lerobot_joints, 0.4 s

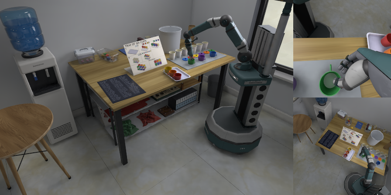R joints 32 31 91 70 -110, 444 -286 848, -26 -50 -82, 7 84 -53, 23, tips 15 28 124, 21 66 125, 4 66 125. Torso joints 477. Base. Camera 919 1622 1678, 0 -83 -56, -100 3 -4
{"j1.pos": 32.2, "j2.pos": 30.8, "j3.pos": 91.0, "j4.pos": 69.9, "j5.pos": -110.4, "grip.pos": 24, "thumb_x.pos": 15.4, "thumb_y.pos": 27.9, "thumb_z.pos": 124.2, "index_x.pos": 21.3, "index_y.pos": 66.4, "index_z.pos": 125.0, "middle_x.pos": 3.9, "middle_y.pos": 65.8, "middle_z.pos": 125.2, "t1.pos": 476.7, "forward.pos": 0.0, "left.pos": 0.0, "turn_left.pos": 0.0}

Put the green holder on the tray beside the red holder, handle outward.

{"j1.pos": 32.2, "j2.pos": 32.9, "j3.pos": 92.1, "j4.pos": 66.7, "j5.pos": -110.3, "grip.pos": 24, "thumb_x.pos": 15.4, "thumb_y.pos": 29.8, "thumb_z.pos": 123.8, "index_x.pos": 21.2, "index_y.pos": 66.4, "index_z.pos": 124.9, "middle_x.pos": 3.9, "middle_y.pos": 65.2, "middle_z.pos": 125.1, "t1.pos": 476.6, "forward.pos": -0.1, "left.pos": 0.0, "turn_left.pos": 0.0}
